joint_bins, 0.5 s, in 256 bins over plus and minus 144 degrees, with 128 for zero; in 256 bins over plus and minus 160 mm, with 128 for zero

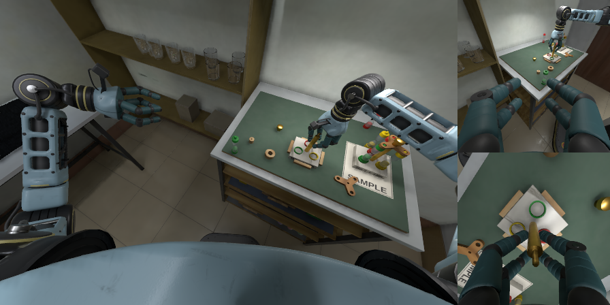R joints 67 61 -69 98 -101 91 -166, 491 -309 90, 3 2 -100, 93 36 3, 14, tips 19 -15 132, 19 15 132, -19 12 131, -19 -11 131. L joints 12 42 17 112 -77 88 -133, 458 240 249, 31 -86 -41, -93 -36 5, 39, tips 19 28 131, 19 -27 131, -19 -27 131, -19 27 131. Torso joints 726. Base. Camera 123 5 552, 54 3 -84, 6 -100 0

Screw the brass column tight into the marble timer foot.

125 130 130 132 128 128 175 0 128 153 113 128 95 102 128 97 104 128 160 104 128 128 128 128 128 128 128 87 128 128 128 128 128 128 128 128 128 128 128 128 128 128 128 128
